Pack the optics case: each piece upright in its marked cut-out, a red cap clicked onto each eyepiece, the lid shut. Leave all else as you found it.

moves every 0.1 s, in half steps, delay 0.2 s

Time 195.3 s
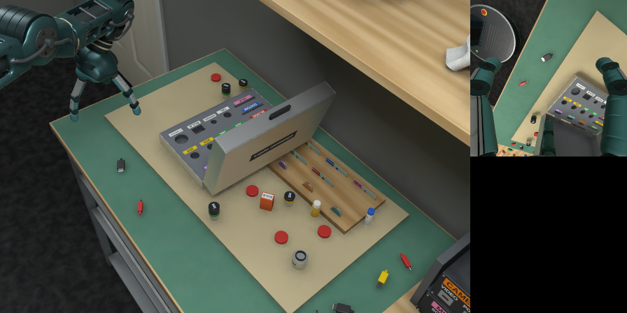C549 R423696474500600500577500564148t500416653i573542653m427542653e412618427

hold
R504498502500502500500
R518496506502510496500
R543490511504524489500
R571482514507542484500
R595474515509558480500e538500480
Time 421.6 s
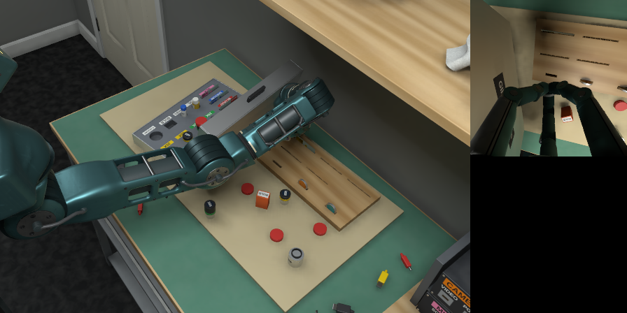C549 R539715471502598521538519409002t500492652i506504652m489507653e489681412

R527424518514452449500
R519428524512454450500
R507434532511454449500
R500438540510454448500
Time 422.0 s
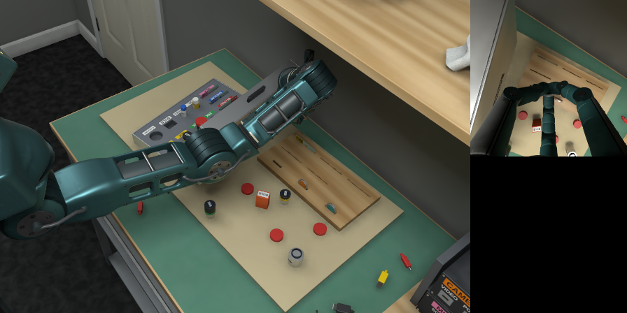C549 R545700475527590535569507428002t500492652i506504652m489507653e489677413

R492446545508454446500
R488452550507454448500
R481462554504454448500
R476468558501454448500
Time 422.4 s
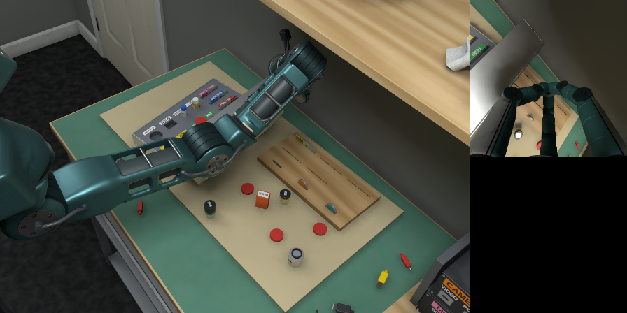C549 R545688485543574552587481454002t500492652i506504652m489507653e487677417

R472474560498454448500
R471480561495454448500
R468488558490454448500
R466496557484456448500
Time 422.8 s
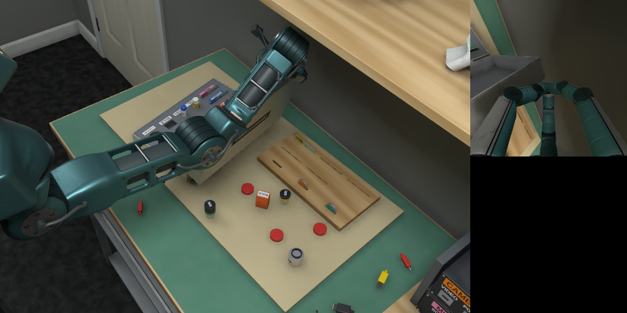C549 R540682497548557567584448483002t500492652i506504652m489507653e483677423

R466504554477456449500
R468512550473456451500
R468518544470458454500
R468524536469458455500
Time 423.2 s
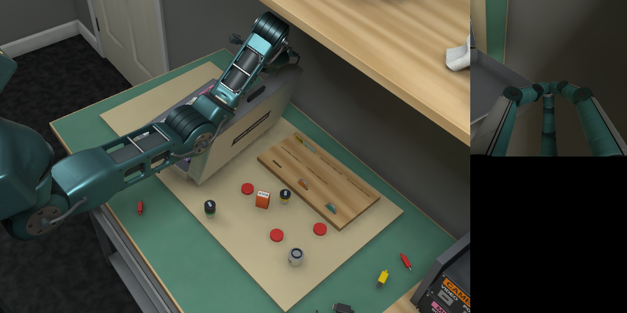C549 R533682508545550574560422517002t500492652i506504652m489507653e477675430

R466528529466458455500
R468532521464458456500
R465536516464458456500
R463540509463456458500
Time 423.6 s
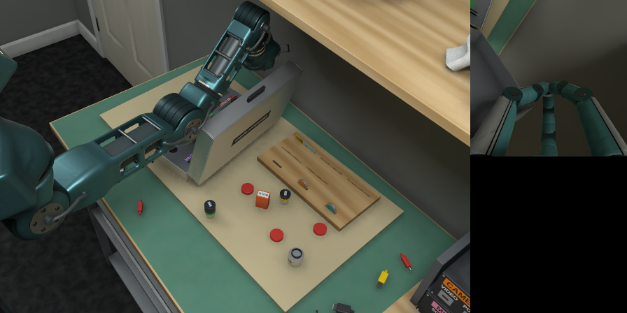C549 R526688515539554574524416549002t500492652i506504652m489507653e471674437

R460542500464456459500
R460542492463454461500
R456544485463452464500
R455544478463452466500
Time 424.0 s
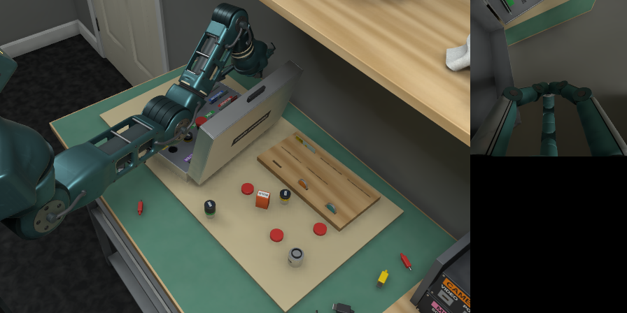C549 R518697515533563571482431570002t500492652i506504652m489507653e463682440

R452546469463450469500
R449544464462448471500
R447544457459448473500
R446544449459448476500
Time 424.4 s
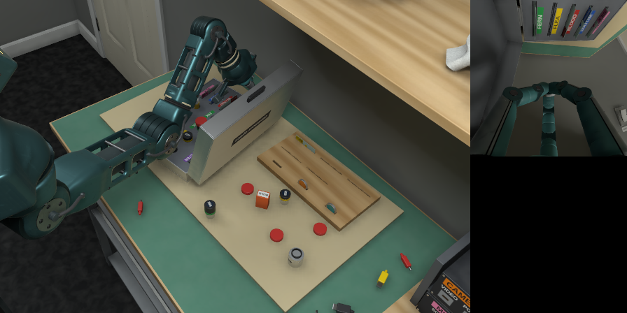C549 R508706509524574563443459571002t500492652i506504652m489507653e456695440

R444544445459448479500
R443544441457446483500
R443542438456446485500
R443540435455446486500
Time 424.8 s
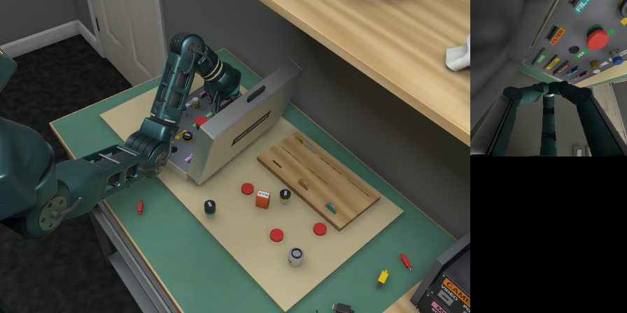C549 R496716497516587547415488552002t500492652i506504652m489507653e449707436

R444538434455446486500
R447538434455446489500
R451536435453446490500
R456532440455448492500
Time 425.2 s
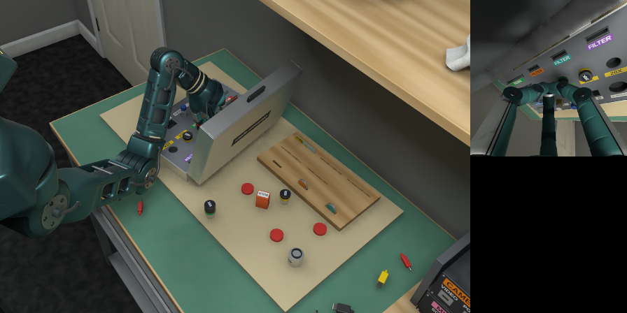C549 R485724483512597523402508517002t500492652i506504652m489507653e442717432

R463530447459450493500
R469528455463456495500
R479526468472468497500
R487526482482480499500
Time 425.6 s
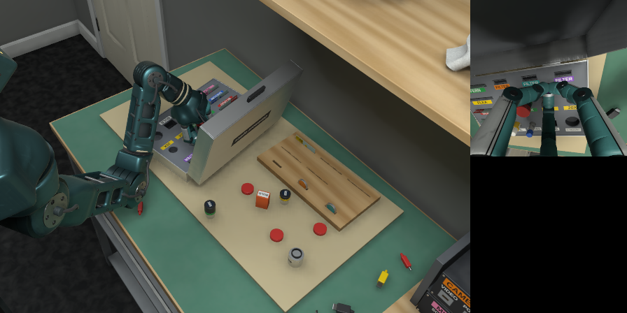C549 R477730471514599498403513479002t500492652i506504652m489507653e436724427

R496516493
hold
R500500500500500500500
hold
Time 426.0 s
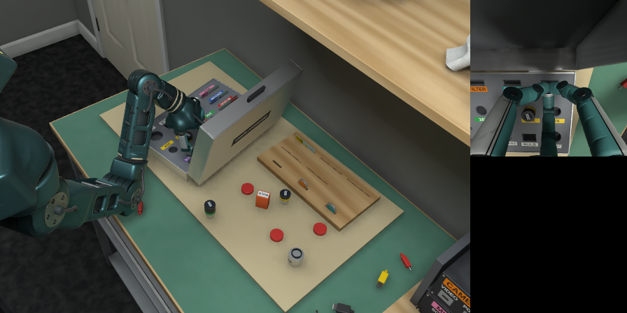C549 R475734469515598491406511469002t500492652i506504652m489507653e435726425

hold
R500504500501500499500
R497508500503498497500
R497510500503498494500
R497508500
R497510500
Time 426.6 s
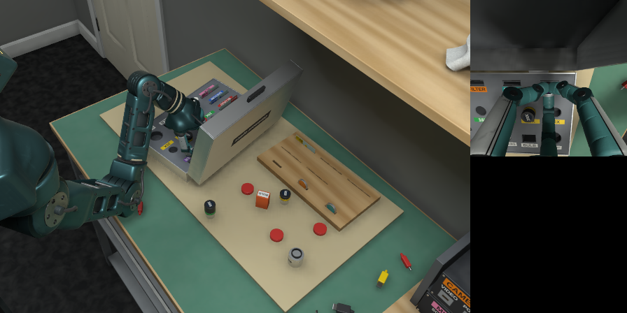C549 R475735469516598492406513469002t500492652i506504652m489507653e433728424

R500510500
R501512499
R501508499501500499500
hold
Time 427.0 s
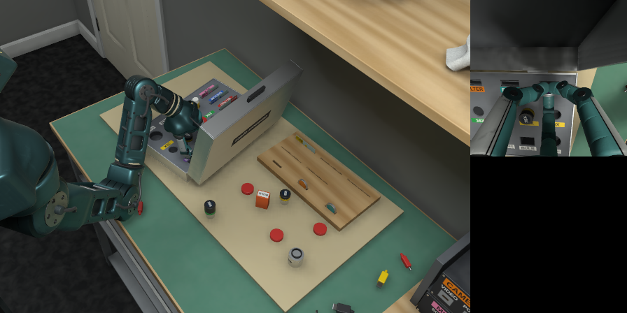C549 R475737469518598493406515468002t500492652i506504652m489507653e433729422

hold
hold
R503506497
R506512494
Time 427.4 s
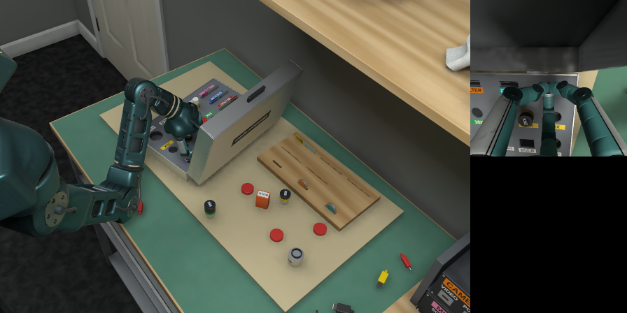C549 R475737469518598493406515469002t500492652i506504652m489507653e432729422

R504510496
hold
hold
R501500499
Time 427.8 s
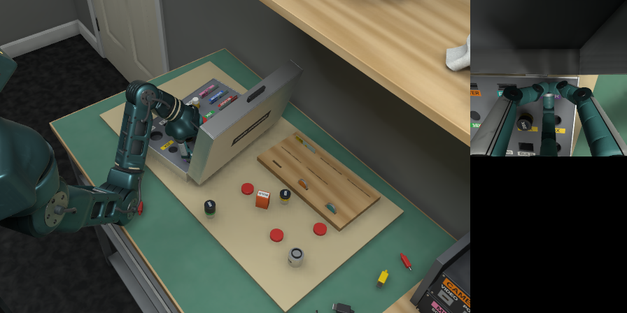C549 R475739468518598493406515469002t500492652i506504652m489507653e433730421

Rt500504497i493496495m509495494
Rt500498499i501500498m503498497
Rt500494500i506503500m499500499
Rt500493501i506504501m499501500
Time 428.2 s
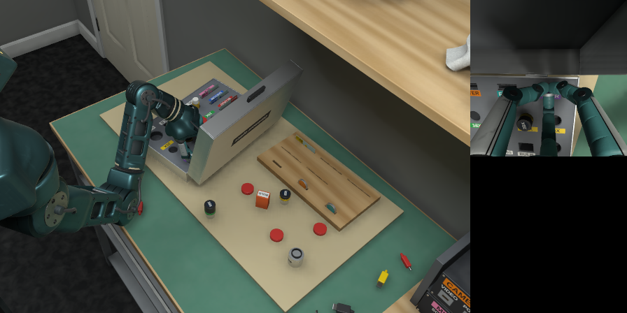C549 R475739468518598493406515469004t500491652i507504652m488507652e433730421

Rt500494501i506503501
Rt500497501
Rt500500501i501500500
R500498500t500501500
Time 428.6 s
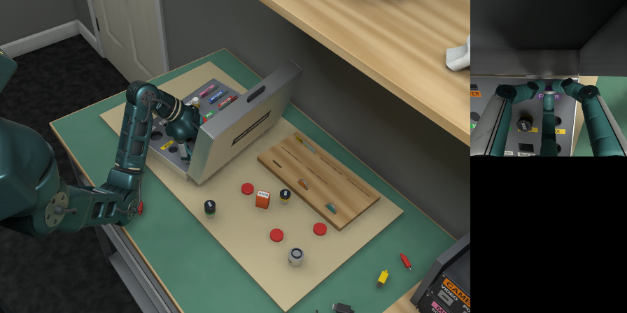C549 R476739468518598493406515469014t500484653i513508652m487507652e433730421

R500490500
R500482500
R500478500
R500478500
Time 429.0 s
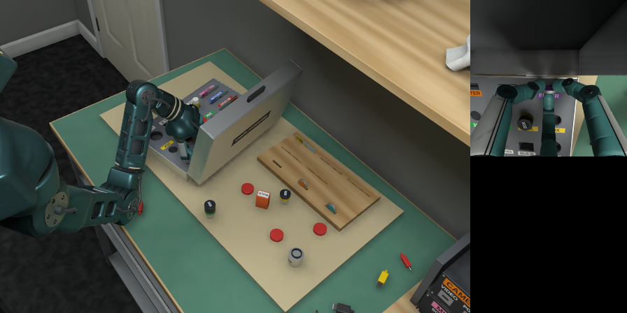C549 R476737468518598493406515469013t500485653i513508652m487507652e433729421

R500486500
hold
hold
R502480516507506499500t500497500i502501500m497502500
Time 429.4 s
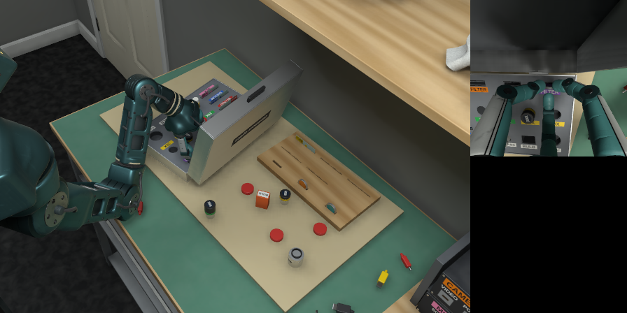C549 R476735468518598493406515469013t500485653i513508652m487507652e433728423

R504456532516514498500t500491500i507504500m492504500
R507430547525522497500t500486500i512507500m488507500
R515414554533528498500t500487500i512507500m488507500
R526400556544532501500
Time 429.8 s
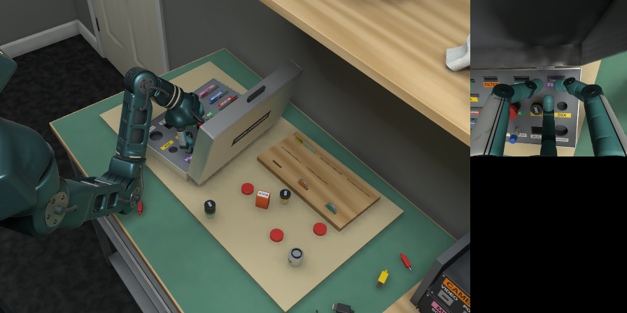C549 R476727474519598501404519479029t500477653i519511652m481511652e435723428

R540394551552534504500m496502500
R553398541559532508500
R562406528562528511500
R569416515564526515500
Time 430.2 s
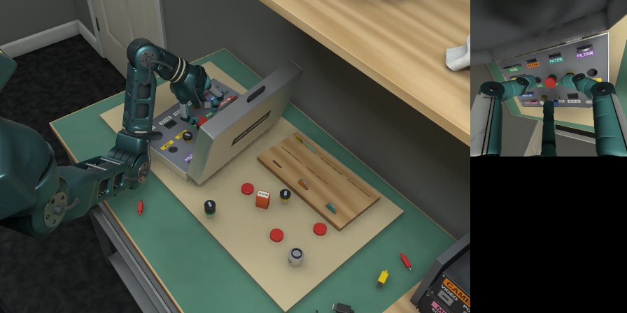C549 R484706485520593531402519508046t500469653i527516652m473516652e442711437

R575424507564526518500
R576434499562526522500
R576440494560526525500
R575448487558528529500
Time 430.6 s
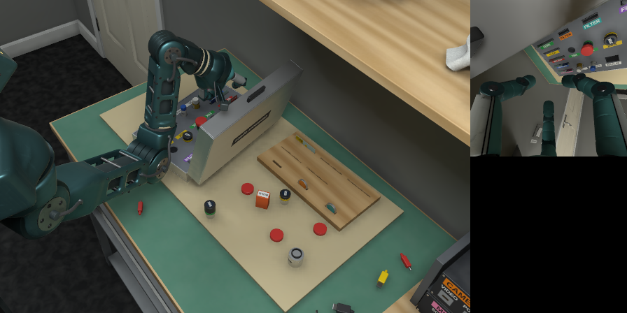C549 R499689488519574565405498530046t500469653i527516652m473516652e456706433

R575454484557528534500
R572464481555528538500
R571470480551528542500
R566478478547528546500
